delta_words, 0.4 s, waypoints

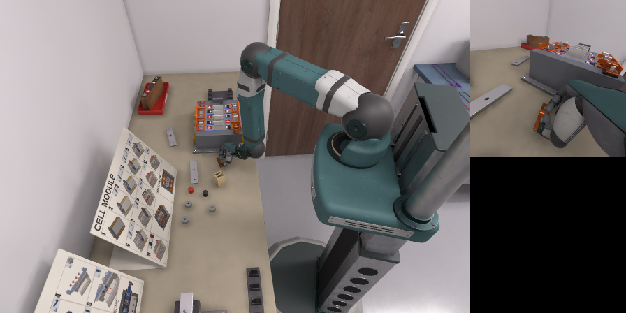R -72 947 832, -49 86 -11, -23 0 97, 0, tips 18 35 106, 18 56 108, 7 44 65. Base. Camera 936, -1 74 67, 100 1 0

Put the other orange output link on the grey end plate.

R up 20 tipaway 0t501505498i501496498m500501499 B500500500
